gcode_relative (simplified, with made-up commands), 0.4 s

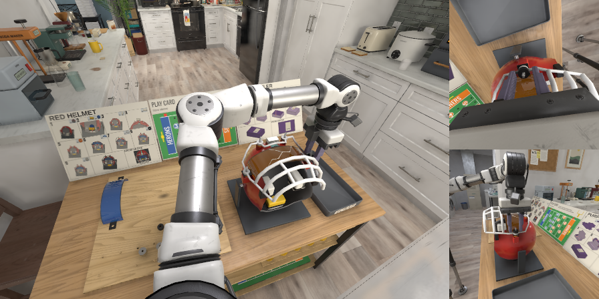R 528 -491 259, 0 0 -100, -99 17 0, 33. Base. Head -25 43. Camera 245 -36 701, 66 -31 -68, -43 -90 0

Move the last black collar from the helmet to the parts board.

G91 G1 X0.0 Y0.2 Z-1.8 A0.0 B0.0 C0.0 S0.0
